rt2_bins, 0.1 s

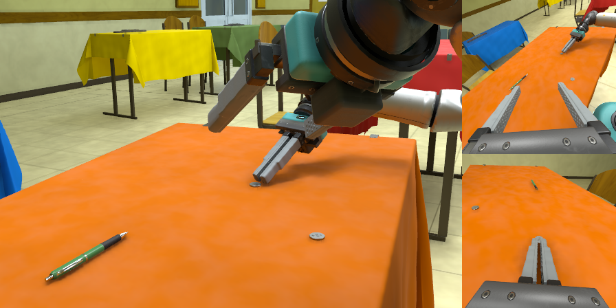R 506 -64 15, 27 81 -52, 95 -31 0, 6. L 336 308 192, 67 -53 -52, -68 -71 -15, 80. Camera 161 713 284, 45 -85 -26, -89 -46 -1

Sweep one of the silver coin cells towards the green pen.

0 131 137 128 128 128 128 230 128 128 128 128 128 128 0
